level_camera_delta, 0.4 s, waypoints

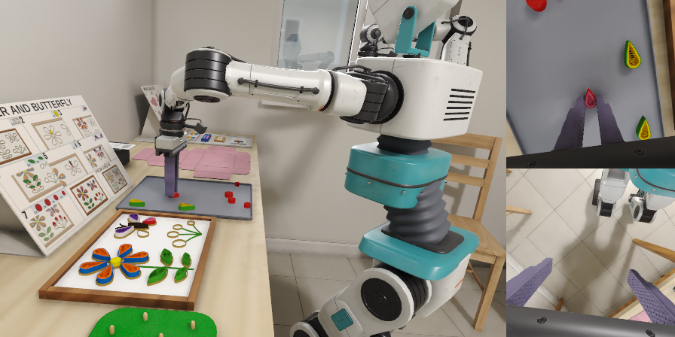R 386 96 1170, 0 100 0, -76 0 -66, 128. L -208 346 881, 0 100 0, -9 0 -100, 19. Base. Camera 370, 3 28 96, 100 -9 0

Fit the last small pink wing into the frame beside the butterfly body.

L500482496500496500498
